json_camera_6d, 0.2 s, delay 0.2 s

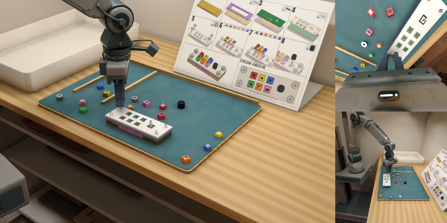R -121 -30 1186, 0 86 52, 0 52 -86, 17. Camera 1428, 0 -86 -52
{"arm": {"position": [-0.121, -0.030, 1.186], "rotation": [1.000, 0.001, 0.003, 0.002, 0.516, -0.857], "gripper": 0.017}}

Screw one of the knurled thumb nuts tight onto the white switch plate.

{"arm": {"position": [-0.121, -0.022, 1.191], "rotation": [1.000, 0.000, 0.003, 0.003, 0.516, -0.857], "gripper": 0.013}}
